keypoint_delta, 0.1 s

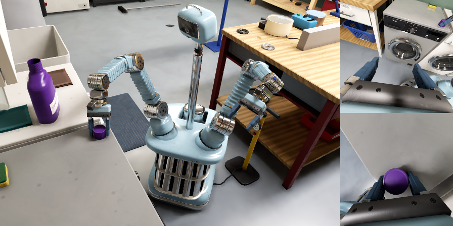R -264 826 858, 2 89 -46, -100 0 -5, 61. L 345 743 876, -62 60 -50, -62 1 78, 94. Camera 845, 4 63 78, 100 -6 0

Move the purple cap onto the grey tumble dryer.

R498500499521499502483500500 L500500500
